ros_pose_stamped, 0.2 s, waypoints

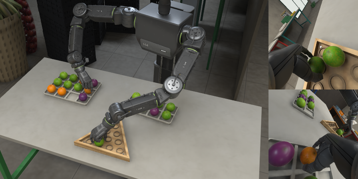R 375 -309 45, -1 0 -100, 27 96 0, 37, tips 13 5 105, 13 72 106, 5 37 62, -8 34 56, -18 33 49. L 660 7 47, 0 0 -100, -81 58 0, 32, tips 13 -9 105, 13 -70 106, 5 -37 53, -8 -36 47, -18 -35 43. Base. Camera 1379 689 1191, -64 -42 -64, -56 83 1
right_pose: {position: {x: 0.3745, y: -0.3087, z: 0.0453}, orientation: {x: -0.137, y: -0.991, z: -0.002, w: 0.004}}
right_gripper: {position: 0.0367}
right_thumb: {thumb_x: 0.0128, thumb_y: 0.0052, thumb_z: 0.1047}
right_index: {index_x: 0.0126, index_y: 0.0721, index_z: 0.1056}
right_middle: {middle_x: 0.0050, middle_y: 0.0370, middle_z: 0.0622}
right_ring: {ring_x: -0.0080, ring_y: 0.0341, ring_z: 0.0557}
right_little: {little_x: -0.0182, little_y: 0.0326, little_z: 0.0495}
left_pose: {position: {x: 0.6602, y: 0.0070, z: 0.0475}, orientation: {x: 0.457, y: -0.890, z: -0.001, w: 0.001}}
left_gripper: {position: 0.0323}
left_thumb: {thumb_x: 0.0126, thumb_y: -0.0088, thumb_z: 0.1045}
left_index: {index_x: 0.0128, index_y: -0.0699, index_z: 0.1055}
left_middle: {middle_x: 0.0053, middle_y: -0.0375, middle_z: 0.0531}
left_ring: {ring_x: -0.0083, ring_y: -0.0362, ring_z: 0.0470}
left_little: {little_x: -0.0184, little_y: -0.0348, little_z: 0.0426}
base: {forward: 0.0000, left: 0.0000, turn_left: 0.000}

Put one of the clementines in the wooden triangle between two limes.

right_pose: {position: {x: 0.3744, y: -0.3090, z: 0.0353}, orientation: {x: -0.137, y: -0.991, z: -0.001, w: 0.002}}
right_gripper: {position: 0.0327}
right_thumb: {thumb_x: 0.0128, thumb_y: 0.0072, thumb_z: 0.1047}
right_index: {index_x: 0.0126, index_y: 0.0731, index_z: 0.1056}
right_middle: {middle_x: 0.0050, middle_y: 0.0370, middle_z: 0.0615}
right_ring: {ring_x: -0.0080, ring_y: 0.0341, ring_z: 0.0558}
right_little: {little_x: -0.0181, little_y: 0.0326, little_z: 0.0495}
left_pose: {position: {x: 0.6603, y: 0.0068, z: 0.0471}, orientation: {x: 0.457, y: -0.890, z: -0.001, w: 0.001}}
left_gripper: {position: 0.0342}
left_thumb: {thumb_x: 0.0126, thumb_y: -0.0068, thumb_z: 0.1045}
left_index: {index_x: 0.0128, index_y: -0.0709, index_z: 0.1055}
left_middle: {middle_x: 0.0053, middle_y: -0.0370, middle_z: 0.0537}
left_ring: {ring_x: -0.0084, ring_y: -0.0355, ring_z: 0.0477}
left_little: {little_x: -0.0181, little_y: -0.0348, little_z: 0.0426}
base: {forward: -0.0001, left: -0.0002, turn_left: 0.000}
